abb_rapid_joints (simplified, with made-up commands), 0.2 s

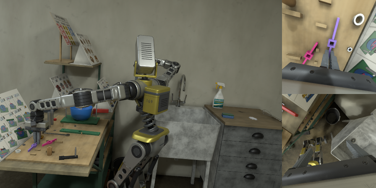R joints 3 115 22 116 -57 99 -147, 308 -349 298, 0 0 -100, 0 -100 0, 110. L joints 72 92 -89 81 -87 73 113, 326 597 26, 1 0 -100, 83 57 1, 5. Torso joints 414. Base. Camera -757 1244 580, 54 -82 -20, -82 -56 9
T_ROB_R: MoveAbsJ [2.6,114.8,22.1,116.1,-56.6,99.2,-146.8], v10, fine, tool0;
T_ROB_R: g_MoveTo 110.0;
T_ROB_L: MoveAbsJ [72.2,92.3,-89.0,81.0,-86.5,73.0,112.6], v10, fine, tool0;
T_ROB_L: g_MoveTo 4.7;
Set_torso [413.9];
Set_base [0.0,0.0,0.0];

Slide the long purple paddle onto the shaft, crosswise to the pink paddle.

T_ROB_R: MoveAbsJ [2.7,114.7,22.0,116.1,-56.6,99.3,-146.8], v10, fine, tool0;
T_ROB_L: MoveAbsJ [72.9,92.8,-87.8,82.1,-87.1,74.9,112.4], v50, fine, tool0;
T_ROB_L: g_MoveTo 0.2;
Set_base [0.1,0.0,0.0];
